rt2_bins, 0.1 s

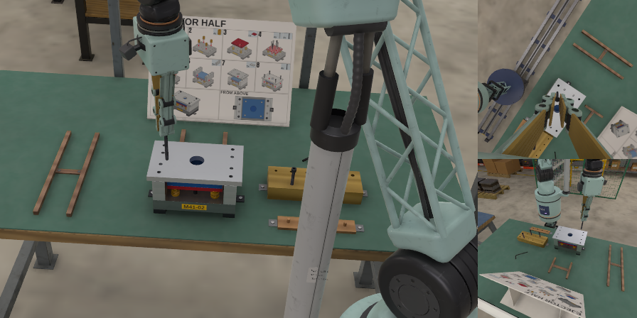R 504 487 257, 1 -2 -100, 90 44 0, 10. Base. Camera -619 326 1069, 78 -1 -63, 3 -100 5

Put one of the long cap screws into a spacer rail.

0 126 132 128 128 128 131 255 128 128 128
